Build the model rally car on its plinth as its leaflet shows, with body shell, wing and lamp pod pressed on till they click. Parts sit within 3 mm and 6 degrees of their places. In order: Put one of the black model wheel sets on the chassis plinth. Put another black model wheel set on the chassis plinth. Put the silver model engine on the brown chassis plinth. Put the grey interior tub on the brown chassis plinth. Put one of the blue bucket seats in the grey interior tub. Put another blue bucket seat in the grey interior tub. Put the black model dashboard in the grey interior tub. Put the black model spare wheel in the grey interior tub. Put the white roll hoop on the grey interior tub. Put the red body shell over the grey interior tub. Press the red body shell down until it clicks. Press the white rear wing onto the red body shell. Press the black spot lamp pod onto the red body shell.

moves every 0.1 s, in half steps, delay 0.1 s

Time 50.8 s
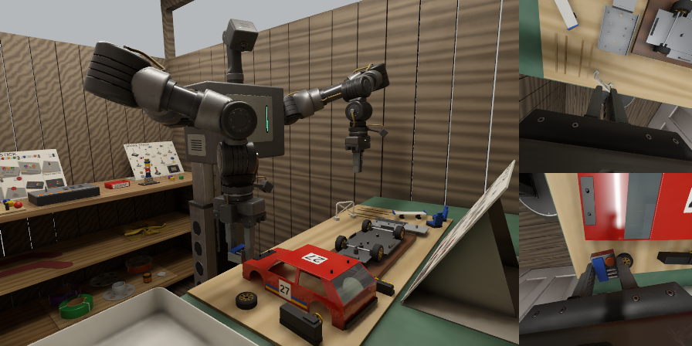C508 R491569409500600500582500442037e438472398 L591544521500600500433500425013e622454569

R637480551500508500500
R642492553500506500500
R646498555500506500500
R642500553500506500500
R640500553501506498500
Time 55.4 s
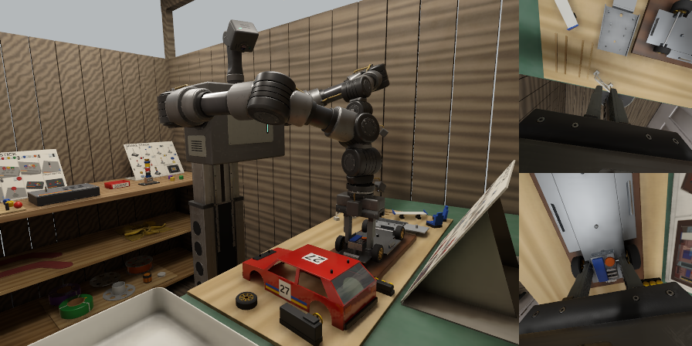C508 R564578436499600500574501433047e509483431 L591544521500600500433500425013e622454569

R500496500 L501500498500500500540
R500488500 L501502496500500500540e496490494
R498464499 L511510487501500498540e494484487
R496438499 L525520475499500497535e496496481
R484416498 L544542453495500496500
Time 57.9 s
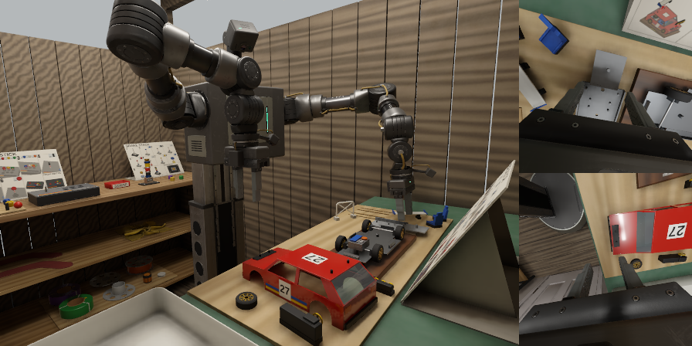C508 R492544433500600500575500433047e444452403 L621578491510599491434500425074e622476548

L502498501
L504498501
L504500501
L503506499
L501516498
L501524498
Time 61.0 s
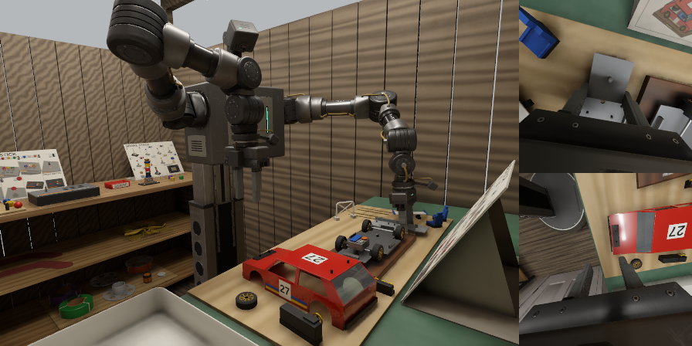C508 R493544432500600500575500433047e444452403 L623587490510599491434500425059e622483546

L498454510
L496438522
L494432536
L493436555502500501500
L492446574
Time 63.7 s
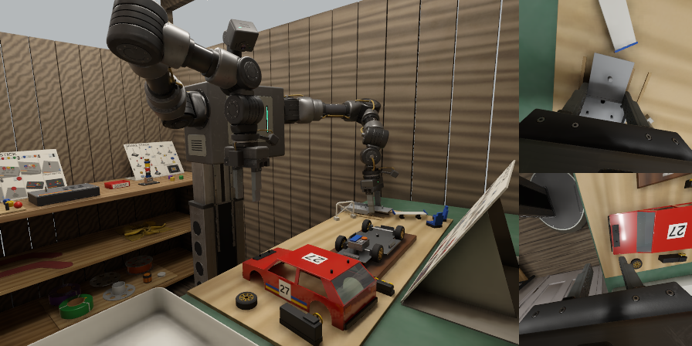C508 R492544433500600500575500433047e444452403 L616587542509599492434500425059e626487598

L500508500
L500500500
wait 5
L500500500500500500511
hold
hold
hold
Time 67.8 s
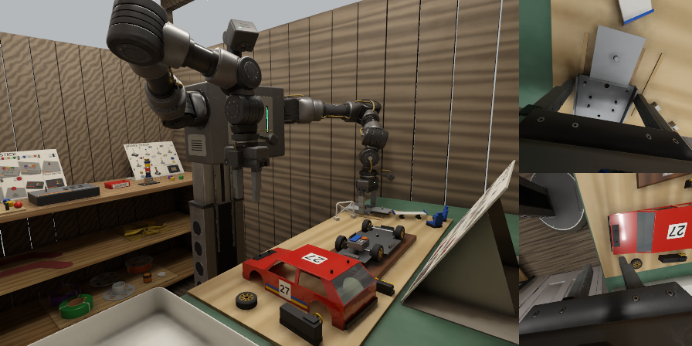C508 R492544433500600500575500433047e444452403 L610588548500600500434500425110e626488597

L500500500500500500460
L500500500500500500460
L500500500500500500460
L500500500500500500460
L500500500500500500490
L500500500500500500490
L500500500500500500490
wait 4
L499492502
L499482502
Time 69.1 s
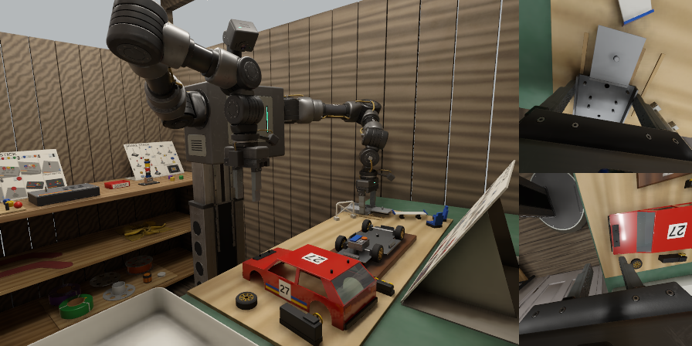C508 R492544433500600500575500433047e444452403 L610588548500600500434500425099e626488597

L498464499e500476504
L497450497e500470500
L497434490500496500500e499462497
L495430481500490500500
L490438466500482500500
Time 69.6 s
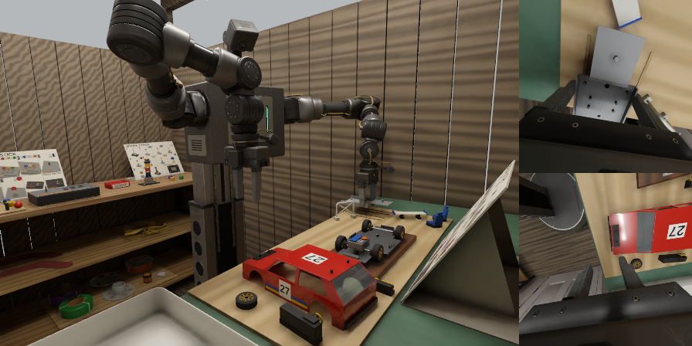C508 R492544433500600500575500433047e444452403 L610577546500600500435500424099e626480598

L484454449502474501500
L478466425502462501500
L472476401502450501500
L464486378500440500500e499482364
L458496366500434500500e491488353
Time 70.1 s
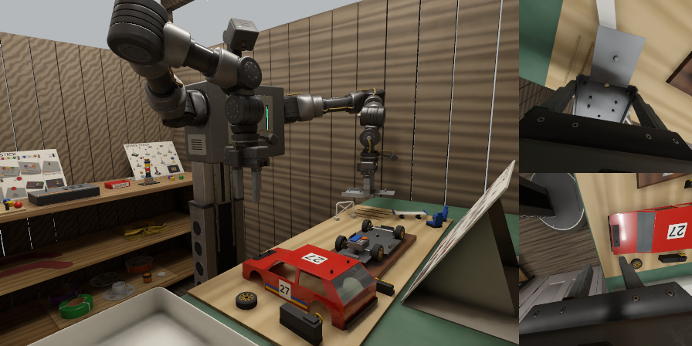C508 R492544433500600500575500433047e444452403 L605567529500600501461501408099e627475576

L456498358498428499500e480496353
L455498356498426499500e466488351
L456500354500424500500e451486350
L456498354500426500500e443494360
L456498358498428499500e441508376
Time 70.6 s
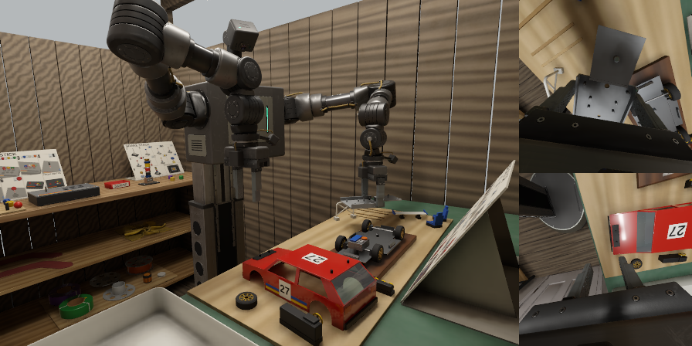C508 R492544433500600500575500433047e444452403 L596567498500600501516501401099e621472546

L458500370498432499500e438514390
L466500390498442499500e438500407
L475500411498452499500e442496424
L483498433498464499500e455498446
L487498450498474499500
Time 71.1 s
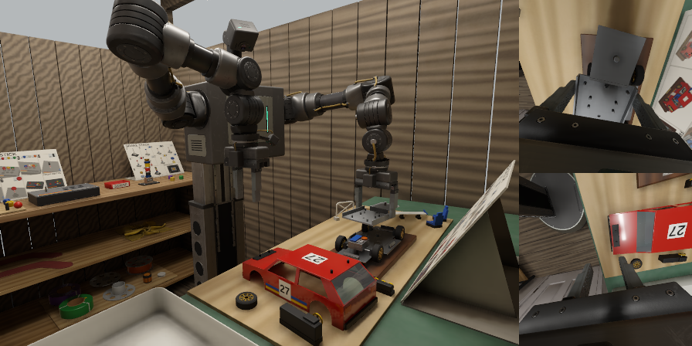C508 R492544432500600500575500433047e444452403 L586567467500600501564501423099e606473519

L493506469498484499500
L496514481500490500500
L498528493
L499538497
L499540502
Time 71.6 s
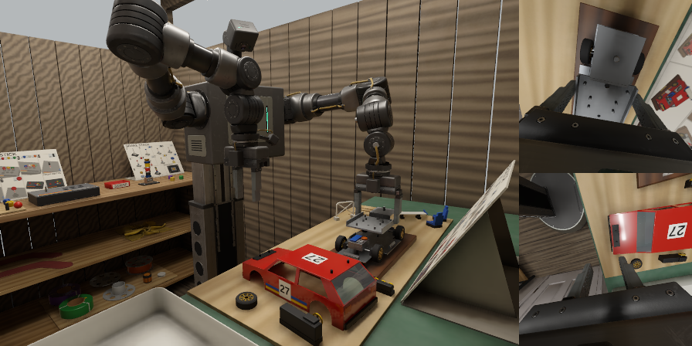C508 R492544433500600500575500433047e444452403 L584570459500600501575501433099e600476513

L499536502
L500526500
L500518500
L500510500
hold
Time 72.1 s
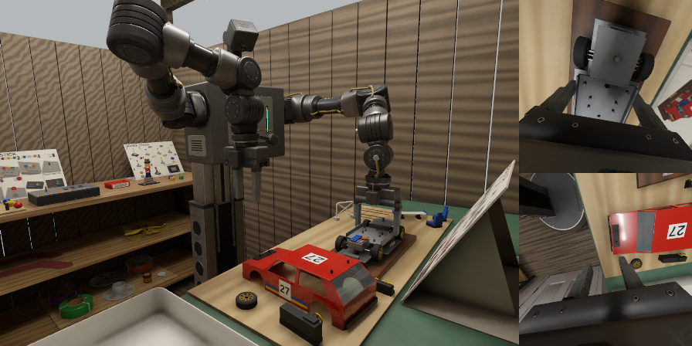C508 R492544433500600500575500433047e444452403 L584578460500600501574501433099e600482512

hold
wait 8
L500500500
L500504500
L500506500
L500508500
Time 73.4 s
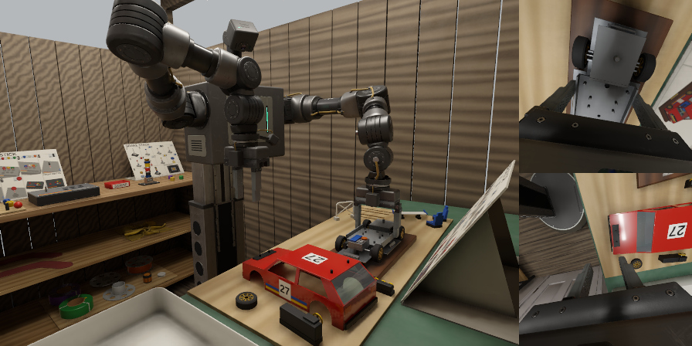C508 R492544433500600500575500433047e444452403 L584579459500600501574501433099e600483512

L500508500
L500508500
L500508500
L500508500
L500508500
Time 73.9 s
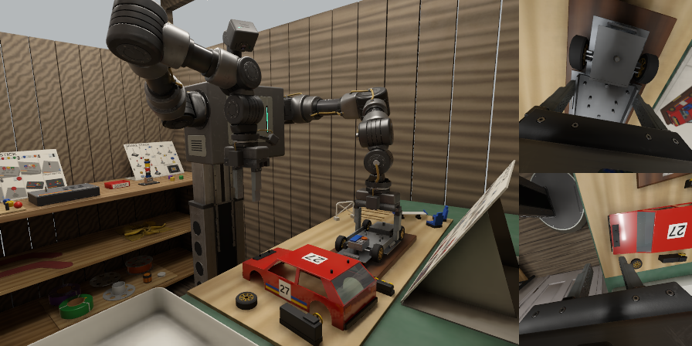C508 R492544433500600500575500433047e444452403 L584581459500600501574501433099e599484511

hold
hold
L500500500
hold
hold
hold
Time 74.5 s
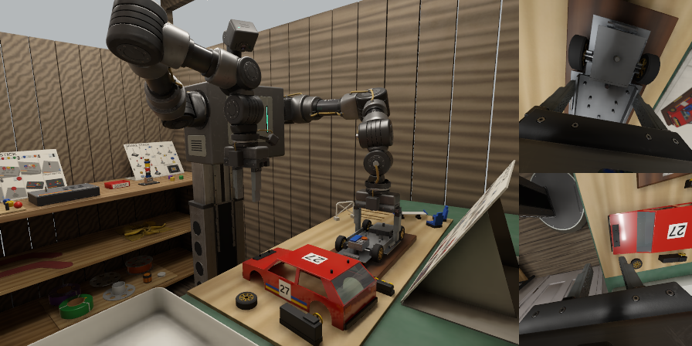C508 R492544433500600500575500433047e444452403 L584581459500600500574500433099e599484511

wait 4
L500500500500500500511
hold
hold
hold
L499498502
L499494502
L500484500
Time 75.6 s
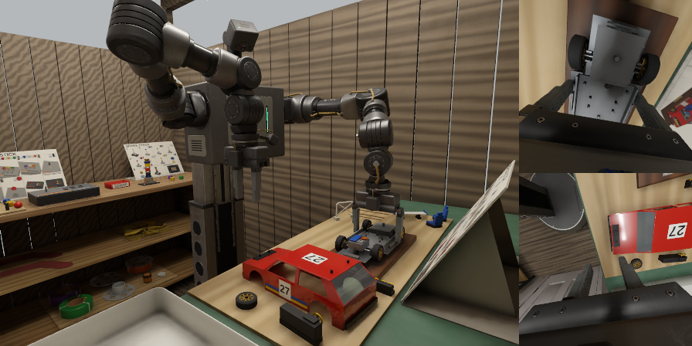C508 R492544432500600500575500433047e444452403 L584581459500600501574500433110e599484511

L500464500
L503446503
L513446510500504500500
L527460519500510500460
L553478536500520500460
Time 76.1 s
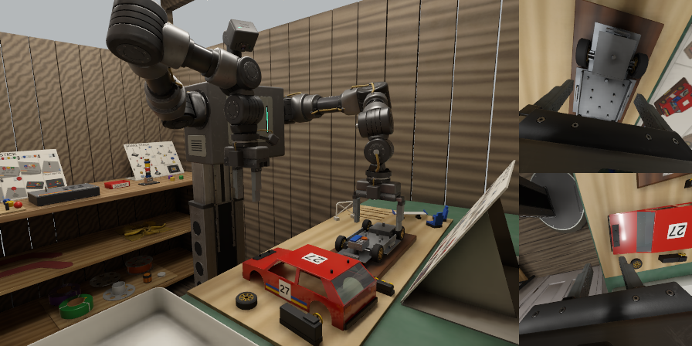C508 R492544432500600500575500433047e444452403 L586572460500600500573500432110e602477515

L577492551500530500460
L603500566500538500460e552480570
L617500576500544500460e553478579
L620498579500546500470e549482579
L618498578500546500500e543488577
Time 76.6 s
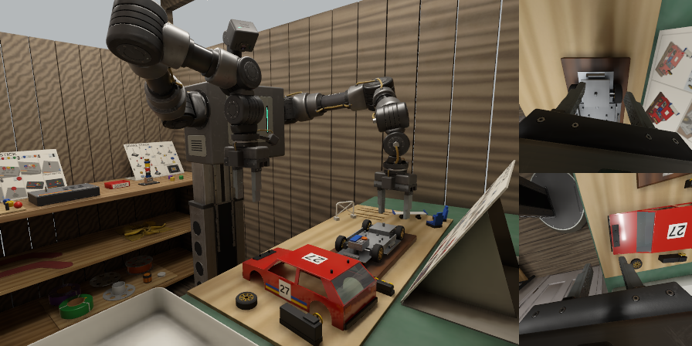C508 R492544432500600500575500433047e444452403 L605570473500600500554500416069e612473527

L618500578500546500500e534484571
L618500576500546500500e531500568
L621500580500548500500e528510565
L624500583500548500500e527518564
L626500584501548498500e521520556
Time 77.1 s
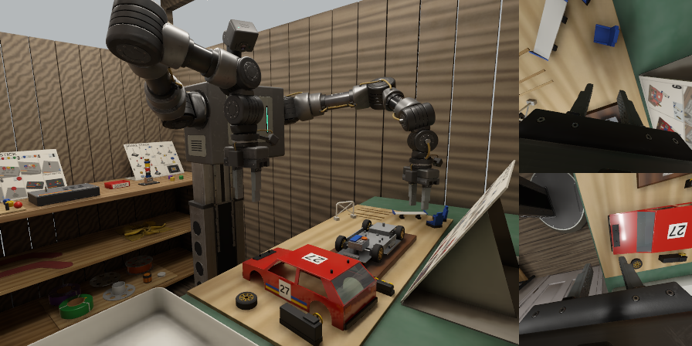C508 R492544432500600500575500433047e444452403 L634570492499600500517500401044e621472546

L621500580501548498500e515524538
L606502569501542498500e510526523
L584506554500534500500
L560510538500524500500
L540512524501516498500
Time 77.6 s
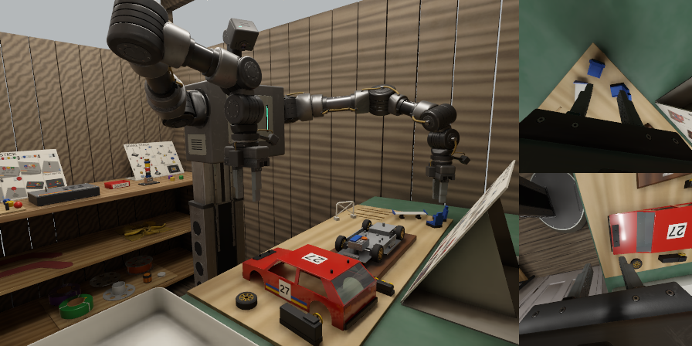C508 R492544433500600500575500433047e444452403 L663571512499600500478500402044e624478553

L521512512501510498500e501520496
L509508505
L503506503
hold
hold
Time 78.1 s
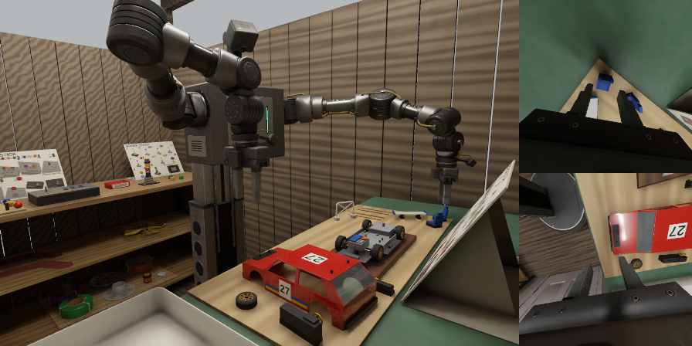C508 R492544433500600500575500433047e444452403 L667573514500600500472500404044e624481553

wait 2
L500500500
L501502503500502500500
L501514503
L501528503500502500500
L502540501500502500500
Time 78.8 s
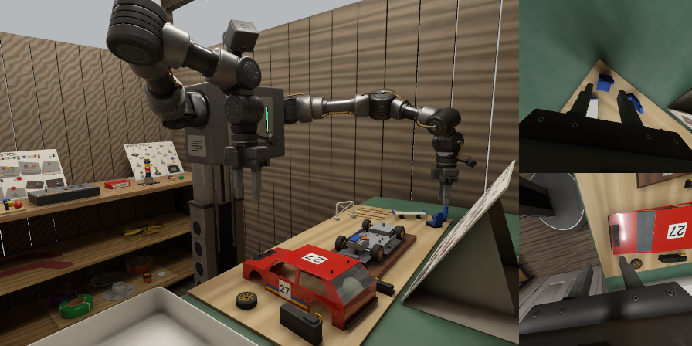C508 R492544433500600500575500433047e444452403 L668574515500600500471500404044e624482553

L502546501
L500546500
L500540500
L500526500
L500512500
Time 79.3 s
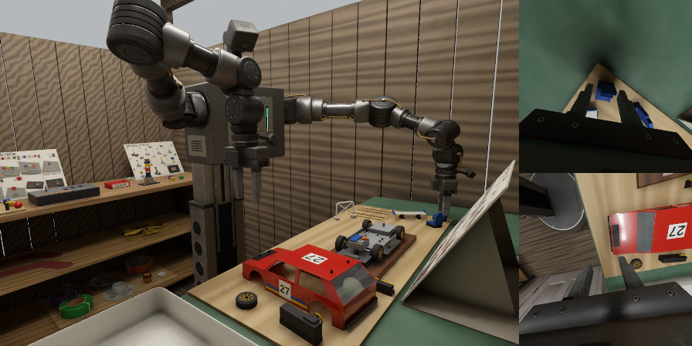C508 R492544433500600500575500433047e444452403 L668585515500600500470500404044e623490550

hold
hold
L500500500500500500460
L500500500500500500460
L500500500500500500461
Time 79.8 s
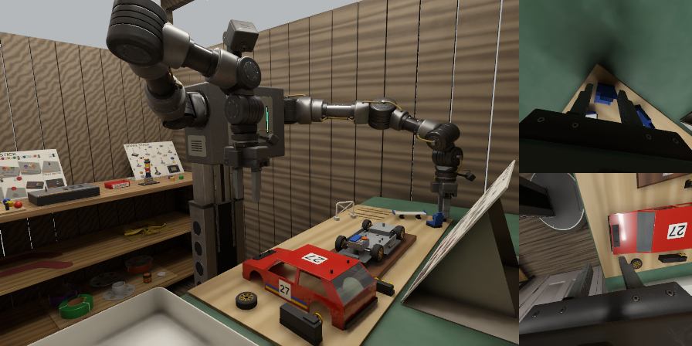C508 R492544433500600500575500433047e444452403 L668586515500600500470500404032e623490550

hold
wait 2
L500492500
L498484499
L494466498500498500500
L488452493500496500500
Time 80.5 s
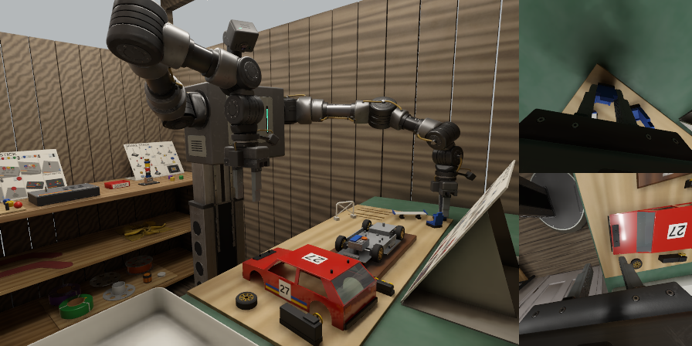C508 R492544433500600500575500433047e444452403 L668584514500600500471500404031e623488551

L476436484500492500500
L462430472500486500500
L443436459500478500500
L426450443499470502500
L405468429499462502500
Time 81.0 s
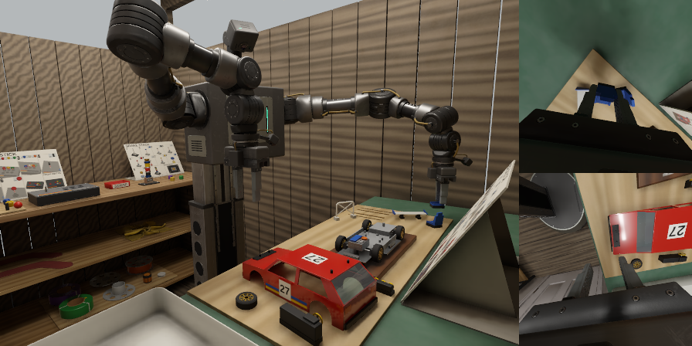C508 R492544433500600500575500433047e444452403 L659569508501600500482500402031e624478554

L394480420501458503500e487478463
L384490412502454501500e482482448
L379494410502452501500e474480434
L374498406499450502500e469492426
L376500406499450502500e461490418
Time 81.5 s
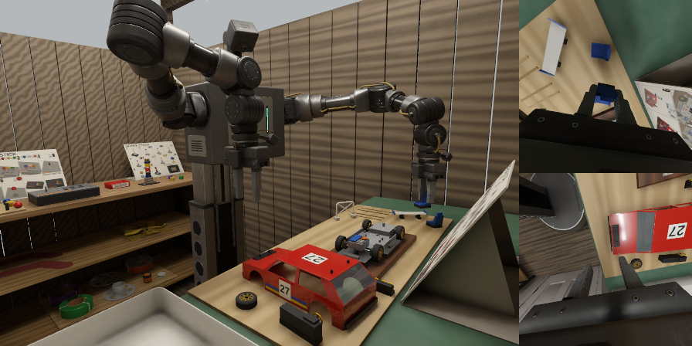C508 R492544433500600500575500433047e444452403 L635565490500600500516500401031e621475545

L377500407499452502500e454498413
L380500410500452500500e447500411
L383500414500454500500e442500413
L394500420500456500500e440504418
L407502431499462502500e443506431
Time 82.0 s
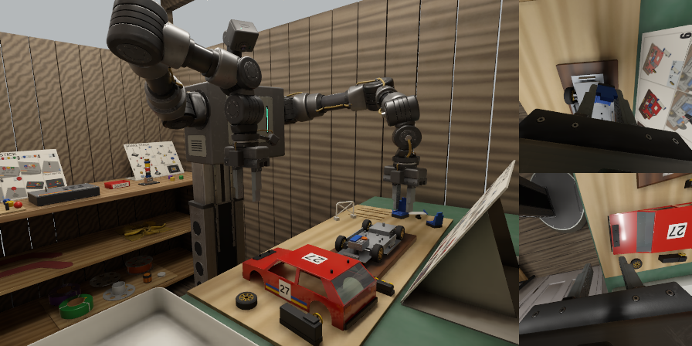C508 R492544432500600500575500433047e444452403 L605565467500600500554500416031e609474523

L425506445499470502500e451514444
L445518459500478500500
L463530473500486500500
L479532483500492500500
L488528491498496499500
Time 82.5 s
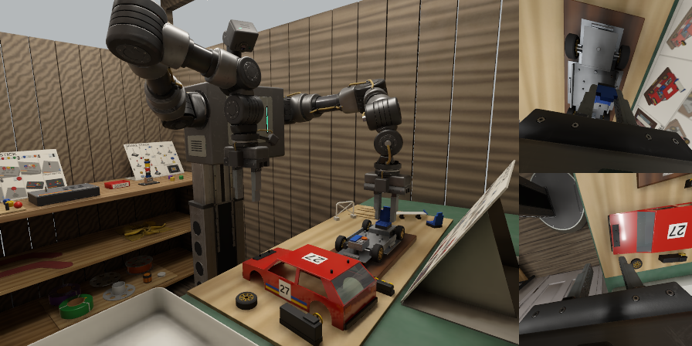C508 R492544432500600500575500433047e444452403 L587570453499600501573501432031e597479509

L497524497498498499500
L499520502
L501512503
L500504500
hold
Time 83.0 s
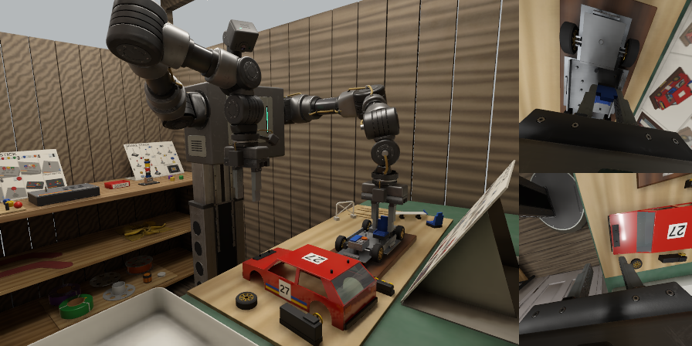C508 R492544433500600500575500433047e444452403 L586574453500600500574500433031e596482508

hold
hold
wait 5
L502502501
hold
L502504501
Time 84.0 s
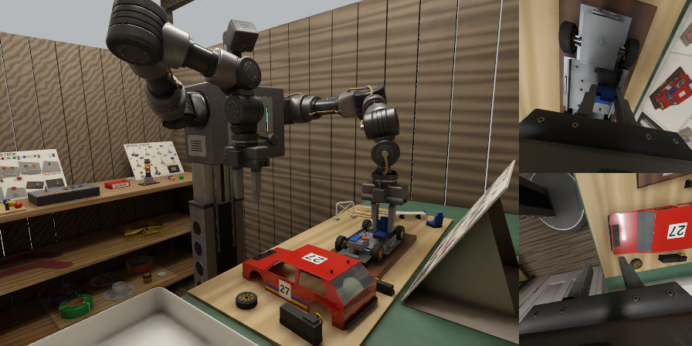C508 R492544433500600500575500433047e444452403 L586575453500600500574500433031e596482508

L500504500
L500508500
L500508500
L499508502
L499512502
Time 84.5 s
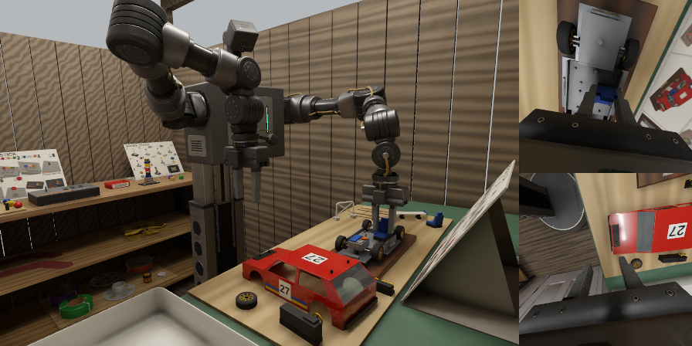C508 R492544433500600500575500433047e444452403 L587576453500600500574500433031e596483508

L500512500
L500506500
L500502500
hold
hold
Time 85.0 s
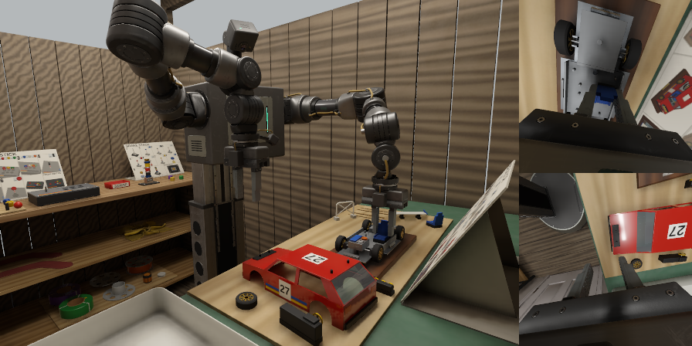C508 R492544433500600500575500433047e444452403 L587577453500600500574500433031e596484508

hold
L500502500500500500510
L500502500500500500507
hold
hold
L500496500
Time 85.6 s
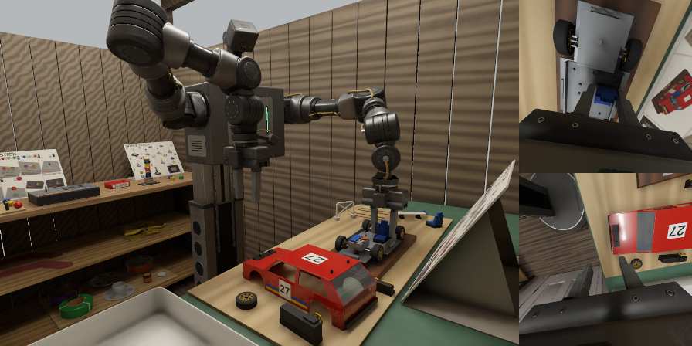C508 R492544432500600500575500433047e444452403 L587578453499600500574500433038e596484508

L500490500
L500472500
L500448500
L501436503500502500500e502450505
L504438506500504500500e502438507
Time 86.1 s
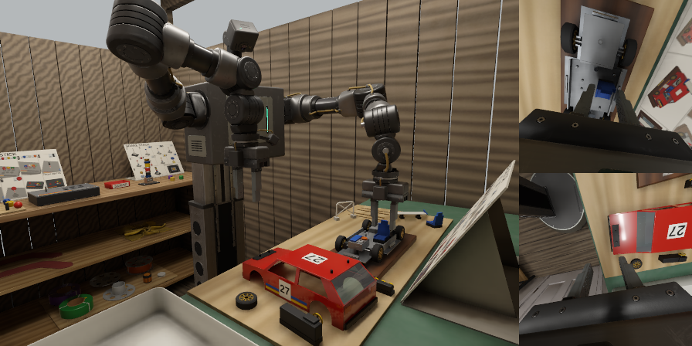C508 R492544432500600500575500433047e444452403 L587571452500600500574500433038e596481509

L513454511500514500507e505448510
L527476519500524500500
L546494531500542500500
L565500543500560500500
L578500552500572500500
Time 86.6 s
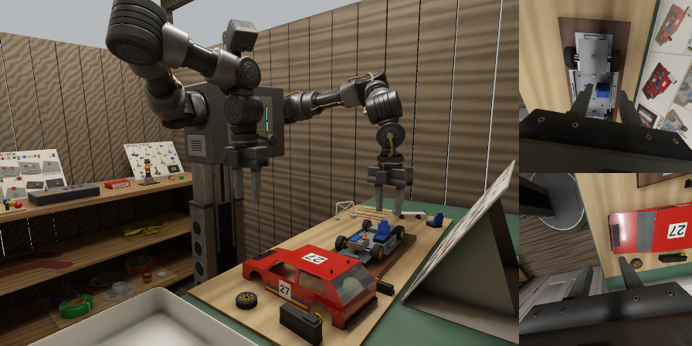C508 R492544432500600500575500433047e444452403 L595563458500600500552500415045e601470515

L583498558500578500500
L584500561500582500500
L589498563500588500500
L593500564500590500500e538492558
L590500561500586500500e538506558
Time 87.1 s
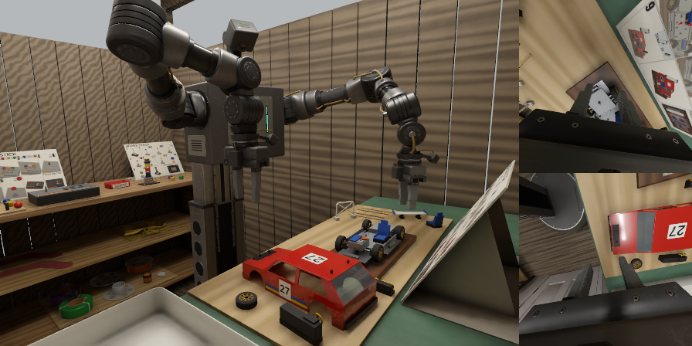C508 R492544432500600500575500433047e444452403 L616563473500600500484500401045e611465529

L590500561500586500500e536514557
L590500561501586498500e532514555
L592500562501588498500e529518552
L586500559500586500500e523512545
L581510555500580500500e518518535
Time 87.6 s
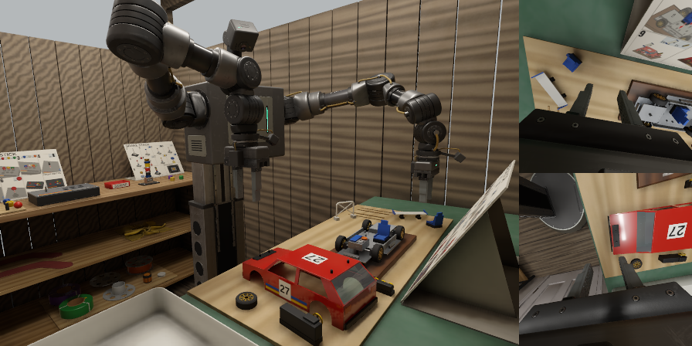C508 R492544433500600500575500433047e444452403 L638563488500600500422500437045e619469542

L573522550500572500500e514522525
L559536540501558498500e512536518
L542542529501540498500
L523538518500524500500
L510526508500512500500
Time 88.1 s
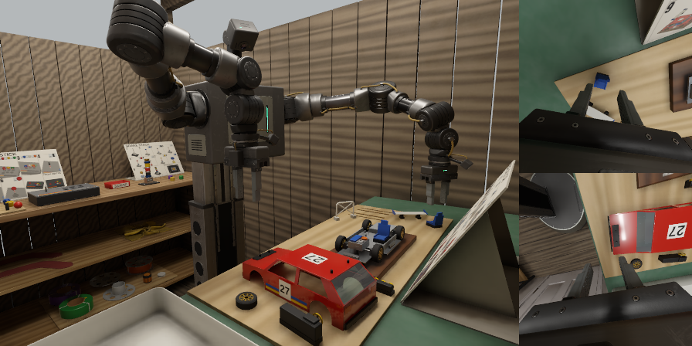C508 R492544433500600500575500433047e444452403 L651571498500600500403500476045e621476545

L504512501
hold
hold
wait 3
L500502500
L502504501500498500500
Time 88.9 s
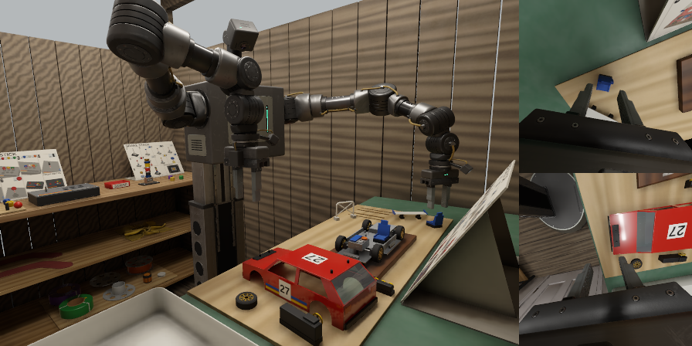C508 R492544433500600500575500433047e444452403 L652573498500600500402500478045e621477545

L502516501
L503526499
L500542500
L500550500
L500548500
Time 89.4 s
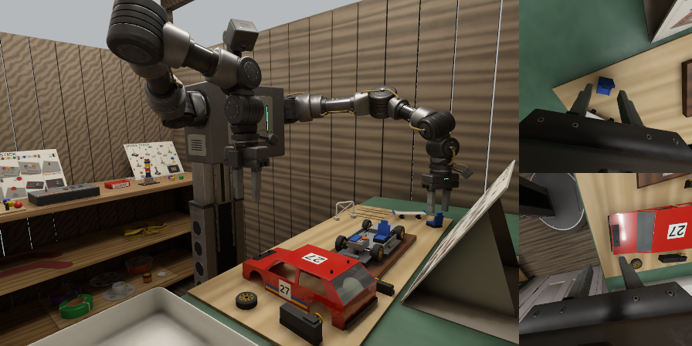C508 R492544433500600500575500433047e444452403 L652578498500600500403500477045e621481544

L502536501e499536497
L500522500e499526502
L499512502e501516503
hold
L500500500498498499460
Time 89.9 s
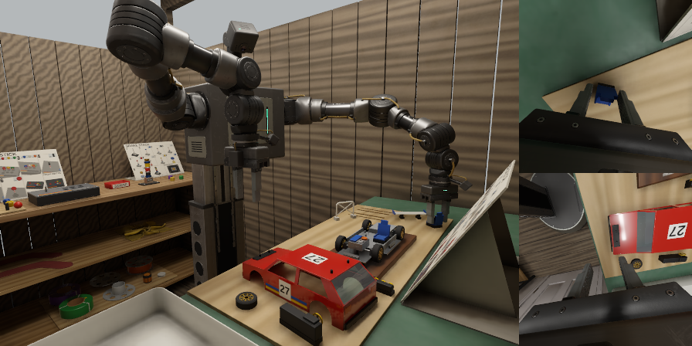C508 R492544433500600500575500433047e444452403 L652586498500600500403500477045e620488543

L500500500500498500460
L500500500500500500460
L500500500500500500462
hold
hold
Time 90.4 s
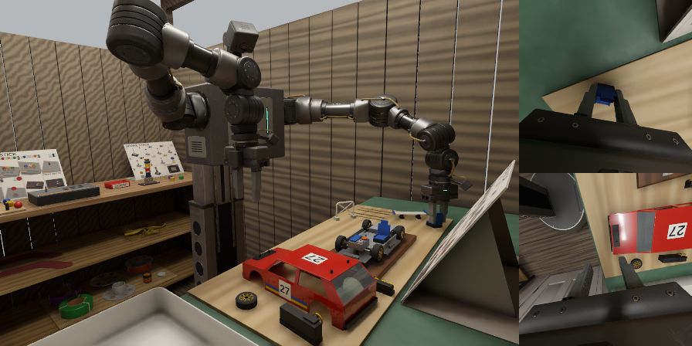C508 R492544433500600500575500433047e444453403 L652586498500600500403500477031e621488543

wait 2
L499492502
L497482501
L496466499500498500500
L491450495500492500500
L478432489500484500500
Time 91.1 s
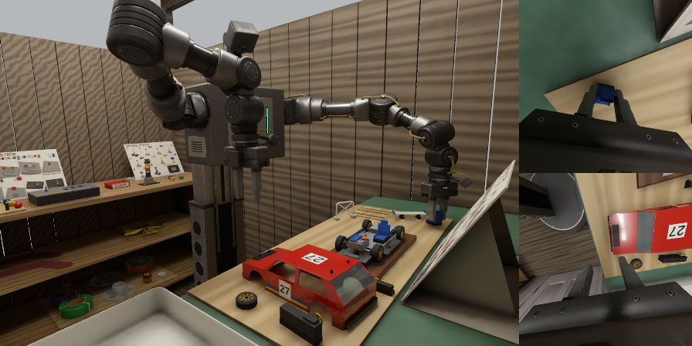C508 R492544433500600500575500433047e444453403 L652583498500600500403500476031e621486544

L466422482500474500500
L449426476500458500500
L433438469502444501500
L413454460502428501500e491466486
L397466449499416502500e484462470
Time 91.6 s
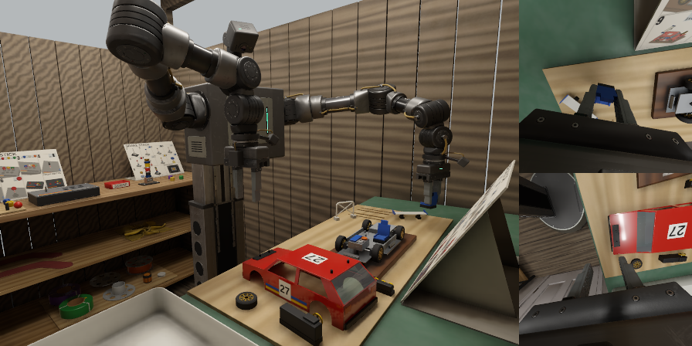C508 R492544433500600500575500433047e444453403 L640565492500600500416500445031e621475546

L390480446499408502500e479470460
L390492446499408502500e478488453
L389500448500408500500e474494447
L389500448500408500500e468492440
L392500447499408502500e461488435
